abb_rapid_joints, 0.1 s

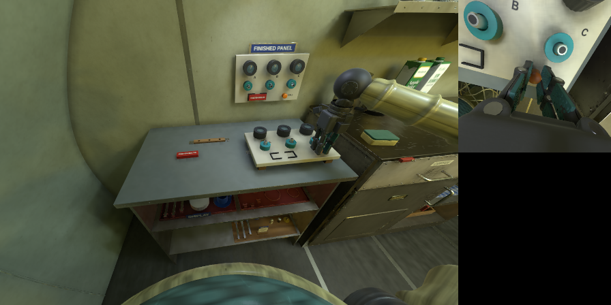R joints 129 79 70 122 -74 -101 43, 546 -426 70, 0 1 -100, 1 -100 -1, 20. Torso joints 398. Base. Head -8 40. Camera 134 -12 436, 76 -11 -64, -14 -99 0
MoveAbsJ [128.6,78.9,69.8,122.3,-74.1,-100.9,43.3], vmax, fine, tool0;
g_MoveTo 19.7;
Set_torso [398.3];
Set_base [0.0,0.0,0.0];
Set_head [-7.9,40.1];

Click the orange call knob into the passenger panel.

MoveAbsJ [128.1,79.1,69.1,122.6,-74.8,-100.0,43.2], vmax, fine, tool0;
g_MoveTo 10.0;
